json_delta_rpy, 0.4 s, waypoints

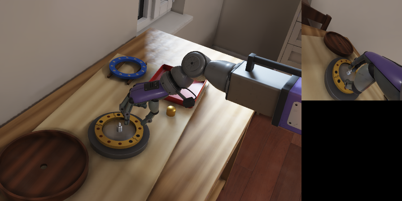R 710 -181 869, 16 5 -99, 95 25 17, 31, tips 15 24 122, 24 71 123, 6 70 123, -8 31 78, -18 32 70. Base. Camera 572 487 1484, 12 -77 -62, -97 -23 10

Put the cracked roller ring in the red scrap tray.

{"arm": {"position": {"x": -11.5, "y": -19.3, "z": -0.3}, "rotation": {"roll": -0.9, "pitch": 1.8, "yaw": 0.0}, "thumb": {"thumb_x": -0.4, "thumb_y": -0.6, "thumb_z": 0.4}, "ring": {"ring_x": 0.0, "ring_y": -0.1, "ring_z": -0.3}, "little": {"little_x": 0.3, "little_y": 0.1, "little_z": 0.4}}}
